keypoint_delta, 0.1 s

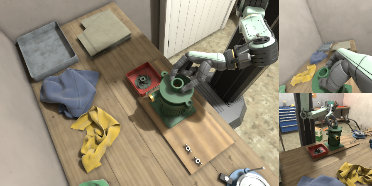R 93 544 329, -65 57 -50, -62 -2 78, 21, tips 19 28 148, 20 83 150, 8 54 76, -14 52 68. Camera 756, -7 88 47, 100 8 0

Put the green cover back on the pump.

R501506502490499510509500486t506542484i508459483m500500500r500500500
